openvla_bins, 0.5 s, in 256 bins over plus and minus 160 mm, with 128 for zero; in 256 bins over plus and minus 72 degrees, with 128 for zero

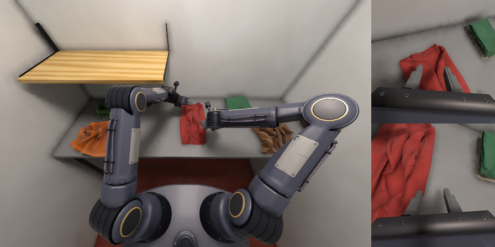R 146 -2 746, 10 6 99, 93 -37 -7, 44. L 15 -139 853, 58 10 81, 78 22 -59, 44. Base. Head 0 52. Camera 1468, 0 -61 -79

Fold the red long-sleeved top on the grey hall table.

126 101 149 129 107 120 102 119 119 137 135 135 144 103 128 128 128 128 128
